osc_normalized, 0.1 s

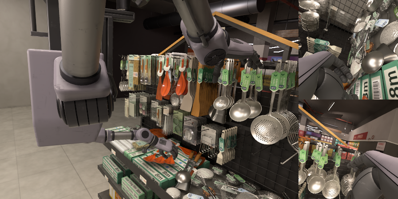R 467 -173 688, 48 41 -78, 87 -10 48, 96, tips 15 -12 123, 26 105 124, 5 106 125, -16 106 122, -40 102 103. L 519 288 139, 50 21 -84, -71 66 -26, 34, tips 15 -22 124, 23 -71 125, 5 -71 125, -13 -72 122, -33 -72 109. Base. Camera 36 -646 709, 33 92 -21, 95 -32 5

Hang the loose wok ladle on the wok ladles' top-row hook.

[0.000, 0.000, 0.000, 0.000, 0.000, 0.000, -1.00, 0.000, 0.000, 0.000, 0.000, 0.000, 0.000, 0.000, 0.000, 0.000, 0.000, 0.000, 0.000, 0.000, 0.000, 0.000, 0.042, 0.017, 0.065, 0.008, -0.018, -0.014, 0.30, 0.000, 0.000, 0.000, 0.000, 0.000, 0.000, 0.000, 0.000, 0.000, 0.000, 0.000, 0.000, 0.000, 0.000, 0.000, 0.000, 0.000, 0.000]
